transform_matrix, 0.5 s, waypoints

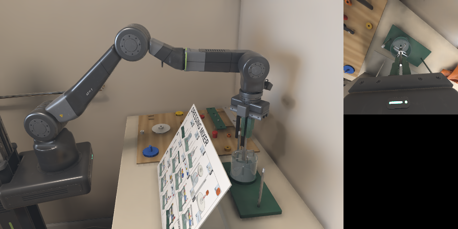R 719 -247 196, -1 0 -100, 49 -87 0, 7. Base. Camera 332 -893 632, 19 88 -44, 97 -23 -5
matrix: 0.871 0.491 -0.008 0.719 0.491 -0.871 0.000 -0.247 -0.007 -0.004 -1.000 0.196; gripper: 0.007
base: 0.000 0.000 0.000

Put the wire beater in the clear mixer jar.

matrix: 0.876 0.483 -0.010 0.719 0.483 -0.876 0.001 -0.246 -0.008 -0.006 -1.000 0.161; gripper: 0.000
